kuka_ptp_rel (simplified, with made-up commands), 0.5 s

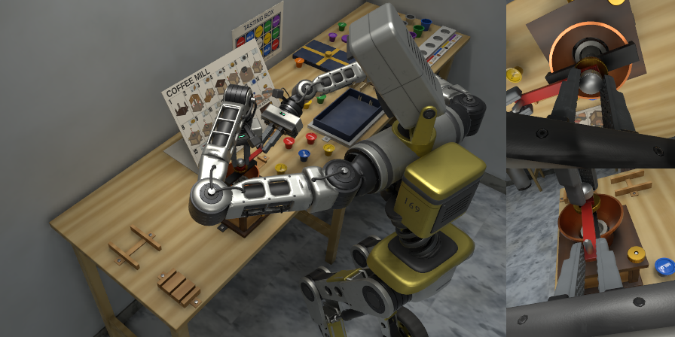R joints 88 10 -95 90 -41 31 -57, 364 206 191, -25 88 -41, 96 27 0, 14. L joints 104 74 -85 122 -76 104 -149, 340 299 206, -1 0 -100, 34 94 0, 23. Torso joints 323. Base. Camera -490 832 1140, 59 -41 -70, -57 -82 0

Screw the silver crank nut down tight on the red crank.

R: PTP_REL {A1 0.07, A2 -0.02, A3 0.03, A4 -0.03, A5 0.03, A6 0.05, A7 0.05}
R: GRIP(11.9)
L: PTP_REL {A1 -0.79, A2 0.05, A3 1.04, A4 0.16, A5 -0.06, A6 0.32, A7 -13.45}
L: GRIP(0.3)
